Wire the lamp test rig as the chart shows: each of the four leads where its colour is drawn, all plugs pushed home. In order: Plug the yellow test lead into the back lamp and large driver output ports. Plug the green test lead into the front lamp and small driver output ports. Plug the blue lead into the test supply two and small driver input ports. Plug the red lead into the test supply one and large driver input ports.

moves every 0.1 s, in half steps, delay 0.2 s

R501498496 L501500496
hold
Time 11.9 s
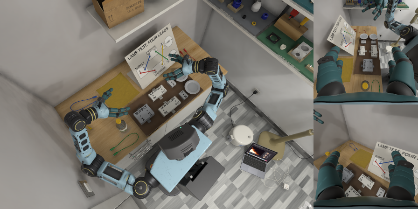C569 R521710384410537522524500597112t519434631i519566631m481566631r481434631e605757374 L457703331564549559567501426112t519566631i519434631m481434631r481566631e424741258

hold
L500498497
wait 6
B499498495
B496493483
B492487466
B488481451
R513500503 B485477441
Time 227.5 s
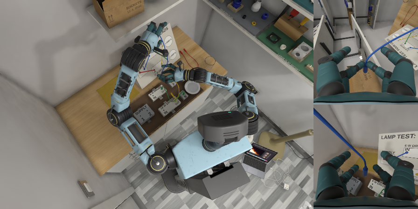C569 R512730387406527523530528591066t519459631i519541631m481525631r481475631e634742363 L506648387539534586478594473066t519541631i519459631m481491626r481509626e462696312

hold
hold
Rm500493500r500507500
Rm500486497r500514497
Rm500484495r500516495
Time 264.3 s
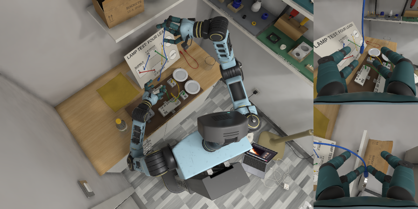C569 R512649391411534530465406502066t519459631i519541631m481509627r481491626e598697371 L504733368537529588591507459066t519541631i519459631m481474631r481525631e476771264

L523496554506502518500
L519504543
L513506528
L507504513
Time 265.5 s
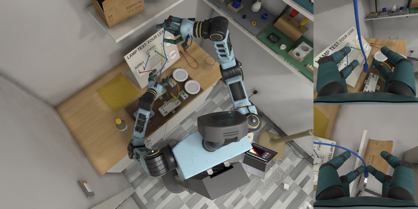C569 R512649391411534530465406502066t519459631i519541631m481509627r481491626e598697371 L510732383534530589589522459066t519541631i519459631m481474631r481525631e476768280

hold
hold
hold
L501500496
L499498494
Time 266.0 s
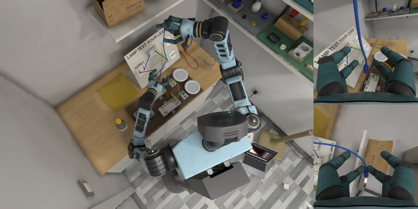C569 R512649391411534530465406502066t519459631i519541631m481509627r481491626e598697371 L510733383534530589589522459066t519541631i519459631m481474631r481525631e476768280

L499498494
hold
hold
hold
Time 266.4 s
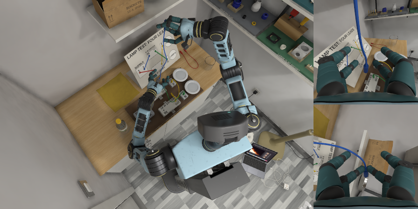C569 R512649391411534530465406502066t519459631i519541631m481509627r481491626e598697371 L509733383534530589589522459066t519541631i519459631m481474631r481525631e476768279

L501500496
hold
hold
L501498496
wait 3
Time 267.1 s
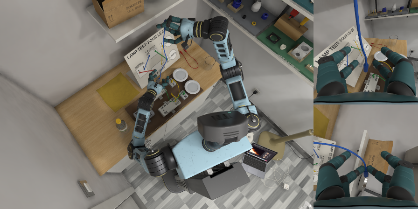C569 R512649391411534530465406502066t519459631i519541631m481509627r481491626e598697371 L509733382534530589589522459066t519541631i519459631m481474631r481525631e476768279

Lm500508501r500493502
Lm500516496r500484496
Lm500516495r500484495
Lm500516494r500484494
Lm500515493r500485493
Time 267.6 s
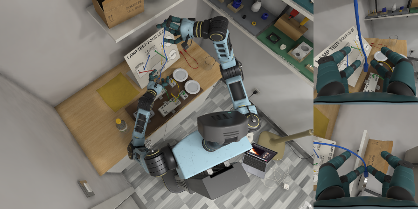C569 R512649391411534530465406502066t519459631i519541631m481509627r481491626e598697371 L509733382534530589589522459066t519541631i519459631m481483630r481516630e476768279

Lm500515492r500485492
Lm500514492r500486492
Lm500512492r500488492
Lm500512493
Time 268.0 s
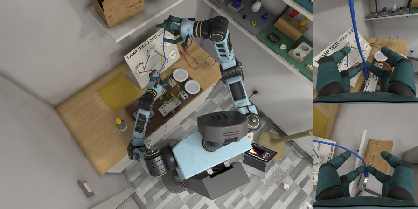C569 R512649391411534530465406502066t519459631i519541631m481509627r481491626e598697371 L509733382534530589589522459066t519541631i519459631m481497624r481503625e476768279

Lr500487492
hold
hold
Lm500484505r500516505
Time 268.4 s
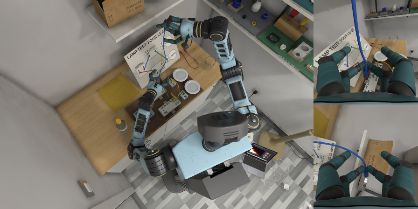C569 R512649391411534530465406502066t519459631i519541631m481509627r481491626e598697371 L509733382534530589589522459066t519541631i519459631m481495625r481505625e476768279

hold
Lm500484505
Lm500487503r500512503
hold
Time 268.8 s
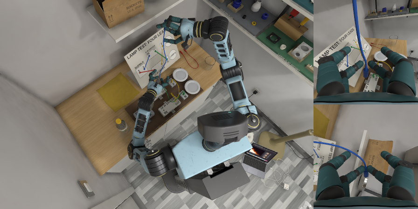C569 R512649391411534530465406502066t519459631i519541631m481509627r481491626e598697371 L509733382534530589589522459066t519541631i519459631m481487628r481513629e476768279

hold
hold
hold
hold
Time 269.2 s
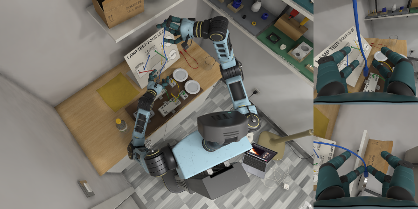C569 R512649391411534530465406502066t519459631i519541631m481509627r481491626e598697371 L509733382534530589589522459066t519541631i519459631m481475631r481524631e476768279

hold
hold
hold
hold
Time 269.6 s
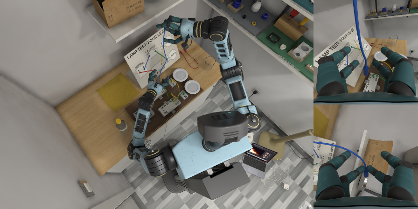C569 R512649391411534530465406502066t519459631i519541631m481509627r481491626e598697371 L509733382534530589589522459066t519541631i519459631m481475631r481525631e476768279

hold
hold
hold
hold
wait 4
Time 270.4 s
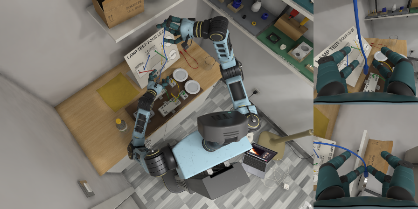C569 R512649391411534530465406502066t519459631i519541631m481509627r481491626e598697371 L509733382534530589589522459066t519541631i519459631m481475631r481525631e476768279

hold
hold
hold
hold
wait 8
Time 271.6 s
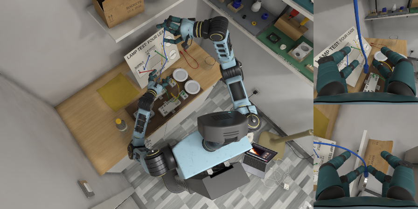C569 R512649391411534530465406502066t519459631i519541631m481509627r481491626e598697371 L509733382534530589589522459066t519541631i519459631m481475631r481525631e476768279

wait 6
L502500494
L501500493
L501498493
hold
hold
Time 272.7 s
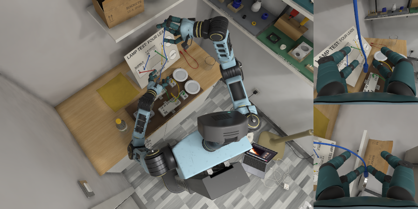C569 R512649391411534530465406502066t519459631i519541631m481509627r481491626e598697371 L509733382534530589589522459066t519541631i519459631m481475631r481525631e476769279

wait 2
Lm500507501r500492501
Lm500516495r500484495
Lm500516495r500484495
Lm500516494r500484494
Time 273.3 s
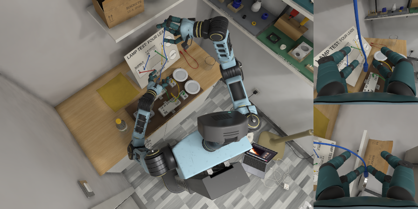C569 R512649391411534530465406502066t519459631i519541631m481509627r481491626e598697371 L509733382534530589589522459066t519541631i519459631m481475631r481524632e476769278

Lm500515493r500485493
Lm500514492r500485492
Lm500514492r500486492
Lm500514492r500486492
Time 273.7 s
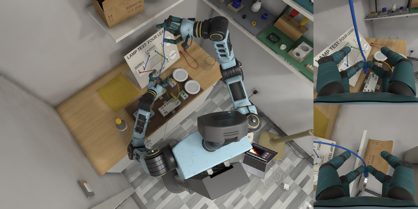C569 R512649391411534530465406502066t519459631i519541631m481509627r481491626e598697371 L509733382534530589589522459066t519541631i519459631m481491627r481508627e476769278

Lr500486492
hold
hold
hold
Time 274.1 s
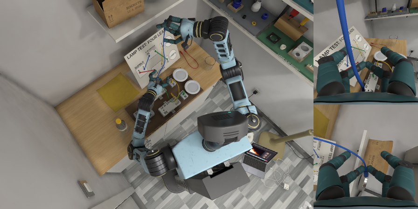C569 R512649391411534530465406502066t519459631i519541631m481509627r481491626e598697371 L509733382534530589589522459066t519541631i519459631m481494625r481505626e476769278

hold
hold
Lm500484505r500516505
hold
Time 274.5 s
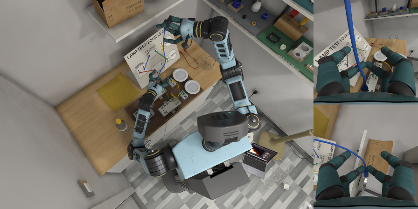C569 R512649391411534530465406502066t519459631i519541631m481509627r481491626e598697371 L509733382534530589589522459066t519541631i519459631m481494625r481505626e476769278

Lm500484505
Lm500488503r500512502
hold
hold
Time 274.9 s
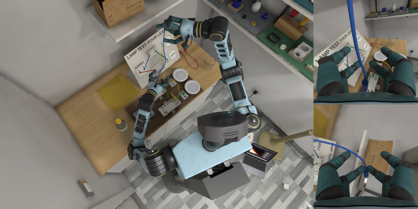C569 R512649391411534530465406502066t519459631i519541631m481509627r481491626e598697371 L509733382534530589589522459066t519541631i519459631m481481630r481518630e476769278

hold
hold
hold
hold
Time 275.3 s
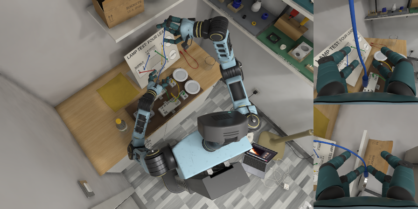C569 R512649391411534530465406502066t519459631i519541631m481509627r481491626e598697371 L509733382534530589589522459066t519541631i519459631m481475631r481524631e476769278

hold
hold
hold
hold
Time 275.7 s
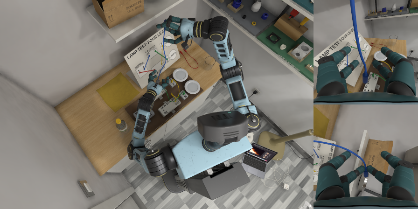C569 R512649391411534530465406502066t519459631i519541631m481509627r481491626e598697371 L509733382534530589589522459066t519541631i519459631m481475631r481525631e476769278

hold
hold
hold
hold
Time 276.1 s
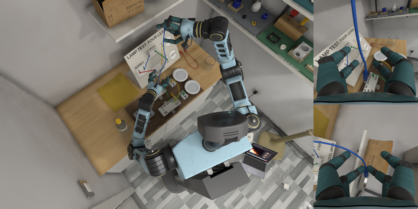C569 R512649391411534530465406502066t519459631i519541631m481509627r481491626e598697371 L509733382534530589589522459066t519541631i519459631m481475631r481525631e476769278

hold
hold
hold
hold
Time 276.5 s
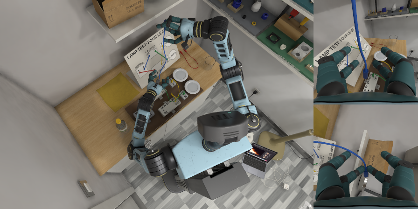C569 R512649391411534530465406502066t519459631i519541631m481509627r481491626e598697371 L509733382534530589589522459066t519541631i519459631m481475631r481525631e476769278

hold
hold
hold
hold
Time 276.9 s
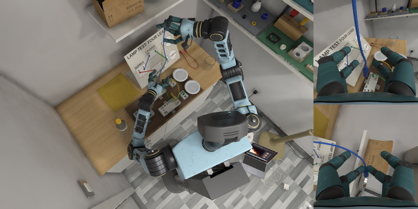C569 R512649391411534530465406502066t519459631i519541631m481509627r481491626e598697371 L509733382534530589589522459066t519541631i519459631m481475631r481525631e476769278

hold
hold
hold
hold
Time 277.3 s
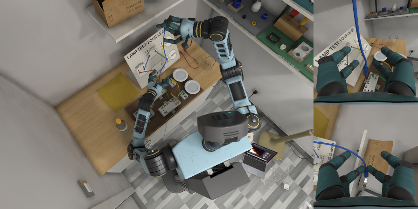C569 R512649391411534530465406502066t519459631i519541631m481509627r481491626e598697371 L509733382534530589589522459066t519541631i519459631m481475631r481525631e476769278

hold
hold
hold
hold
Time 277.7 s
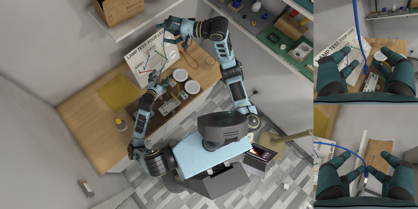C569 R512649391411534530465406502066t519459631i519541631m481509627r481491626e598697371 L509733382534530589589522459066t519541631i519459631m481475631r481525631e476769278

hold
hold
hold
hold
hold
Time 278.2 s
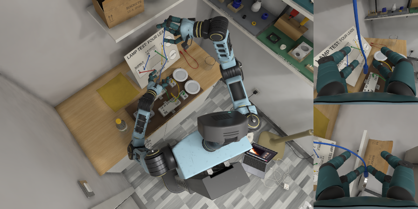C569 R512649391411534530465406502066t519459631i519541631m481509627r481491626e598697371 L509733382534530589589522459066t519541631i519459631m481475631r481525631e476769278

hold
hold
hold
hold
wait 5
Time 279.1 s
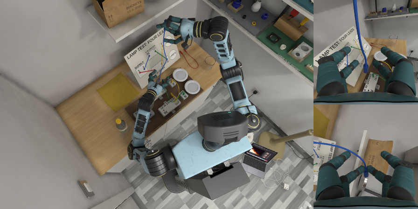C569 R512649391411534530465406502066t519459631i519541631m481509627r481491626e598697371 L509733382534530589589522459066t519541631i519459631m481475631r481525631e476769278

hold
hold
hold
hold
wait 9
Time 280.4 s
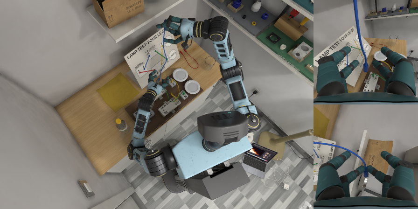C569 R512649391411534530465406502066t519459631i519541631m481509627r481491626e598697371 L509733382534530589589522459066t519541631i519459631m481475631r481525631e476769278

L501500496
L499498494
L499498494
hold
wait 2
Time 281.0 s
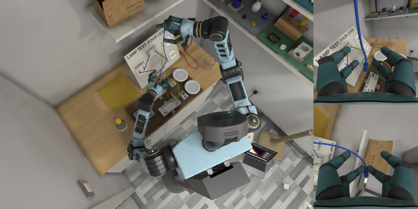C569 R512649391411534530465406502066t519459631i519541631m481509627r481491626e598697371 L509732381534529589589522459066t519541631i519459631m481475631r481525631e476769278

Lm500508501r500493502
Lm500516495r500484495
Lm500516495r500484495
Lm500516494r500484494
Lm500515493r500485493
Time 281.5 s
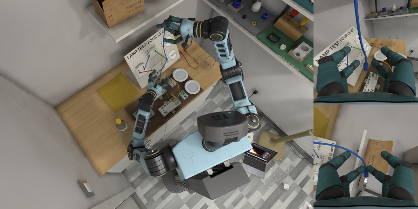C569 R512649391411534530465406502066t519459631i519541631m481509627r481491626e598697371 L509733381534530589589522459066t519541631i519459631m481478632r481522632e476769278

Lm500515493r500486493
Lm500514492r500486492
hold
hold
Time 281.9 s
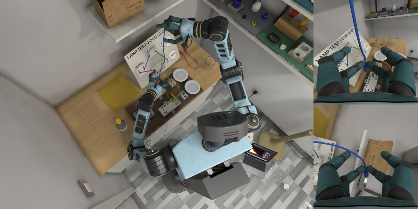C569 R512649391411534530465406502066t519459631i519541631m481509627r481491626e598697371 L509733381534530589589522459066t519541631i519459631m481491627r481509627e476769278

R502510497498498499500 L498500493
R505526497497498498500 L493500489m500514493
R505556497488500498500 L486504482500498497500
R504582495478504498500 L480506474
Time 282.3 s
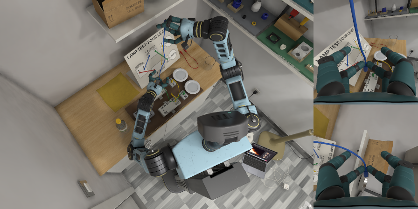C569 R512650391411534529465406503066t519459631i519541631m481509627r481491626e598697371 L509733381534530589589522459066t519541631i519459631m481491627r481508627e476769278

R499602494464512497500 L475512467499498494500
R494612495451520497500 L475518464499498494500
R489616494446528498500 L475522464499498494500
R485618496443534498500e502558497 L475524464498498496500
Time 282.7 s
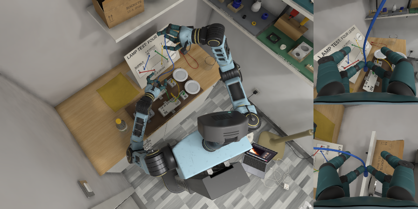C569 R513660391411537527465407511066t519459631i519541631m481509627r481491626e600707373 L506733378534529590589520460066t519541631i519459631m481491627r481508627e474769273

R484618498441540497500 L475528467497498495500
R483618502441548497500 L476530469497498495500
R485614506446556501500 L478532470498498493500
R485610509451562504500 L481534469499498494500
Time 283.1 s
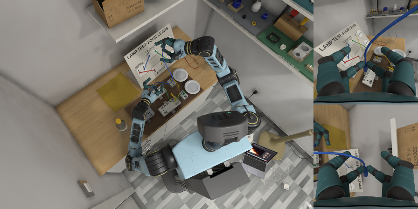C569 R510684391418549529471420552066t519459631i519541631m481509627r481491626e601718372 L500738371534529590590516461066t519541631i519459631m481491627r481508627e474770263

R488602511454566512500 L481536469499498494500
R492594514458568518500 L481536472498498496500
R498586519459570529500 L483538474497498495500
R503580522462568539500 L484538475497498495500
